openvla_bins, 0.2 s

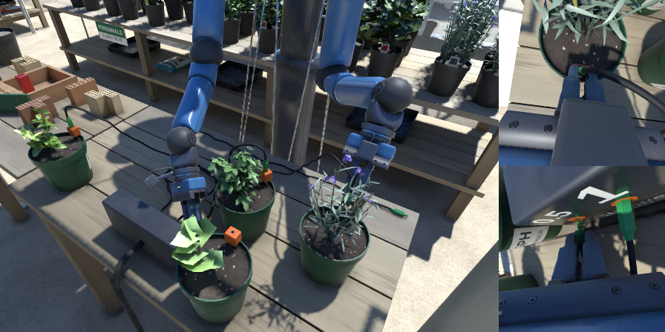R -138 156 761, 16 98 -9, -66 18 73, 11. L 225 59 672, -34 93 14, -83 -37 42, 11. Base. Camera 669, 0 -76 -65

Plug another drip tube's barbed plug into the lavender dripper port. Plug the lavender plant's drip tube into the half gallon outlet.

128 128 128 128 128 128 0 128 128 128 128 128 128 0 128 128 128
